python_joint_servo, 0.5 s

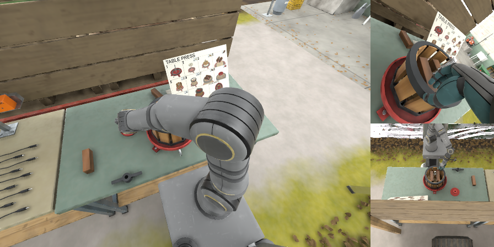R joints -36 5 4 125 -48 56 117, 392 134 205, 4 1 -100, 68 -73 2, 22, tips 11 30 104, 18 63 103, 3 66 105. Torso joints 586. Base. Camera 7 135 747, 54 -20 -82, -34 -94 0
arm.servo_j([-0.622, 0.082, 0.065, 2.189, -0.838, 0.979, 2.048])
arm.gripper.move(0.022)
arm.move_thumb(0.011, 0.030, 0.104)
arm.move_index(0.018, 0.063, 0.103)
arm.move_middle(0.003, 0.066, 0.105)
torso.move(0.586)
base.move(0.000, 0.000, 0.000)

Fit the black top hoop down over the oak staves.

arm.servo_j([-0.625, 0.037, 0.071, 2.168, -0.801, 1.031, 1.997])
arm.gripper.move(0.020)
arm.move_thumb(0.011, 0.032, 0.104)
arm.move_index(0.017, 0.065, 0.105)
arm.move_middle(0.003, 0.064, 0.105)
